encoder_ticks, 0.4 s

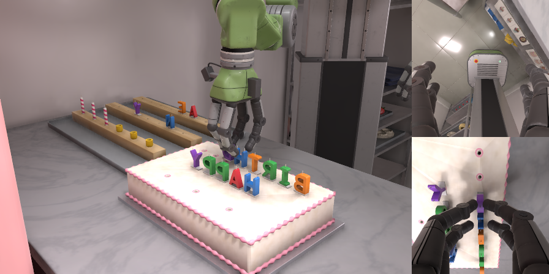R joints 18 21 21 67 125 140 -27, 558 -358 109, 0 -1 -100, -69 72 -1, 5, tips 18 -10 147, 18 11 147, -18 19 147, -18 -19 147. L joints -20 -44 86 71 120 148 -130, 378 87 159, 0 0 -100, 0 -100 0, 126, tips 18 74 147, 18 -74 147, -18 -74 147, -18 74 147. Torso joints 814. Base. Camera 1308 -376 414, -93 -5 -36, -4 100 -1
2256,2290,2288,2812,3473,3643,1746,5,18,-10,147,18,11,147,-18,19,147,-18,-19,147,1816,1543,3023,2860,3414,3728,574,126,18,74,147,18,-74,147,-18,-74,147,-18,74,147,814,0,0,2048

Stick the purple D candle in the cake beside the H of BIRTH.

2257,2292,2280,2812,3481,3632,1753,0,18,-8,146,18,7,145,-18,19,147,-18,-19,147,1816,1543,3023,2859,3414,3728,574,126,18,74,147,18,-74,147,-18,-74,147,-18,74,147,814,0,0,2048
